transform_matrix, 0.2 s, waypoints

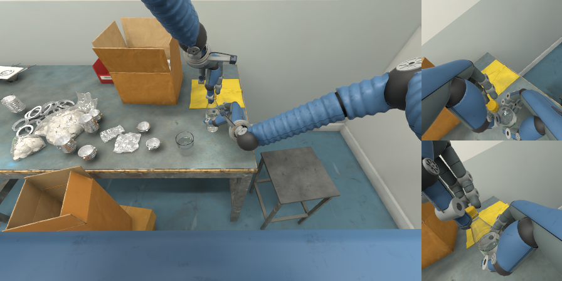R 781 -15 87, 48 68 -55, 82 -57 1, 53, tips 28 35 198, 38 112 199, 7 114 199, -22 107 194. L 775 -14 224, -1 -1 -100, -98 22 1, 40, tips 26 -42 198, 42 -108 200, 11 -108 200, -18 -65 106. Camera 99 -2 712, 64 0 -76, -1 -100 0
right matrix: 0.305 0.821 0.482 0.781 0.458 -0.571 0.682 -0.015 0.835 0.013 -0.550 0.087; gripper: 0.053; thumb: 0.028 0.035 0.198; index: 0.038 0.112 0.199; middle: 0.007 0.114 0.199; ring: -0.022 0.107 0.194
left matrix: -0.216 -0.976 -0.013 0.775 -0.976 0.216 -0.011 -0.014 0.013 0.010 -1.000 0.224; gripper: 0.040; thumb: 0.026 -0.042 0.198; index: 0.042 -0.108 0.200; middle: 0.011 -0.108 0.200; ring: -0.018 -0.065 0.106

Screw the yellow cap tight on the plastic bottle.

right matrix: 0.306 0.821 0.482 0.781 0.463 -0.571 0.678 -0.017 0.832 0.015 -0.555 0.083; gripper: 0.039; thumb: 0.025 0.065 0.191; index: 0.037 0.095 0.195; middle: 0.007 0.107 0.198; ring: -0.022 0.106 0.194
left matrix: 0.368 -0.930 0.004 0.776 -0.930 -0.368 0.008 -0.015 -0.006 -0.006 -1.000 0.225; gripper: 0.032; thumb: 0.026 -0.048 0.198; index: 0.042 -0.102 0.200; middle: 0.011 -0.103 0.200
